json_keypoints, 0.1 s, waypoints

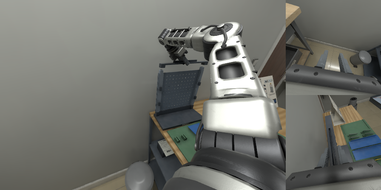R 324 -718 417, -39 -65 -65, -86 52 0, 27. L 392 393 125, 67 -32 -67, -43 -90 0, 35. Base. Head -48 28. Camera 101 -68 520, 59 -66 -47, -74 -67 0
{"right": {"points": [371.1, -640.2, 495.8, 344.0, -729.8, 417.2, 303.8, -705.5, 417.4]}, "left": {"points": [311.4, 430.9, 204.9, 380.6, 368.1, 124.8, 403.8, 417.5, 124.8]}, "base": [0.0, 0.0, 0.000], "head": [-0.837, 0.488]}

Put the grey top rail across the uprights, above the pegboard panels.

{"right": {"points": [375.8, -643.6, 489.2, 338.2, -726.6, 410.4, 321.0, -716.4, 410.3]}, "left": {"points": [311.3, 431.1, 204.9, 380.5, 368.3, 124.8, 403.7, 417.7, 124.8]}, "base": [-0.1, 0.0, 0.001], "head": [-0.827, 0.490]}
